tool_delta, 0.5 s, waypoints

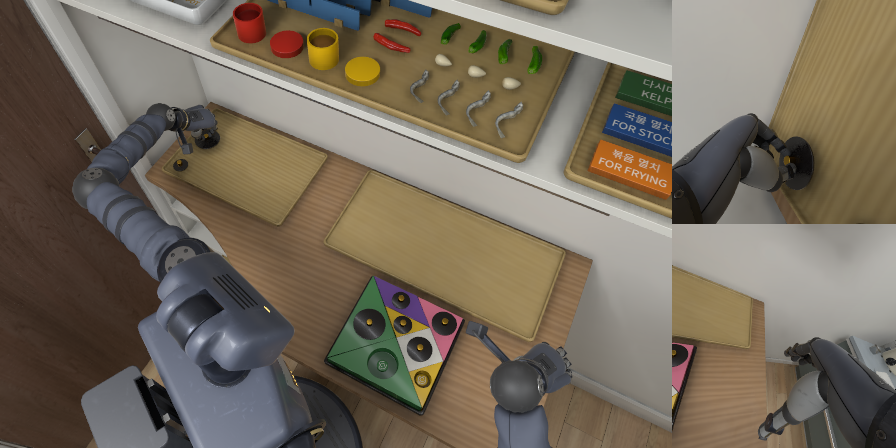R 316 966 250, 0 100 0, 84 0 55, 96, tips 15 -12 123, 21 106 124, 4 106 125, -13 107 122, -28 104 102. L -433 1185 1028, -17 95 27, -83 1 -55, 3, tips 15 -34 124, 16 -58 125, 6 -44 68, -9 -40 59, -21 -39 54. Base. Camera 2043, -3 86 51, 100 3 0

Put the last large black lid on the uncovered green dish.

R499500500t500500500 L554483428509500526498t501496499i501505499m500500498r499498499l500499499 B500500500
